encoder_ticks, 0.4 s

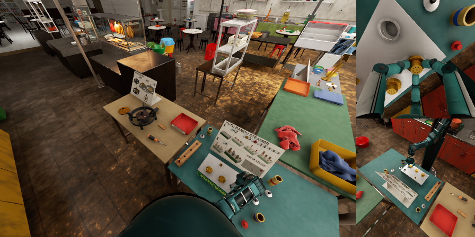R joints 58 19 70 21 -62 141, 332 -358 118, -10 6 -99, -91 40 12, 31, tips 0 -23 152, 21 12 152, -20 12 152. Torso joints 835. Base. Camera 111 4 971, 69 4 -72, 6 -100 0
2712,2262,2843,2287,1337,3649,31,0,-23,152,21,12,152,-20,12,152,835,0,0,2048

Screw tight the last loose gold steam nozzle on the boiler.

2778,2319,2739,2504,1102,3076,38,0,-28,153,24,13,152,-23,14,152,835,0,0,2048
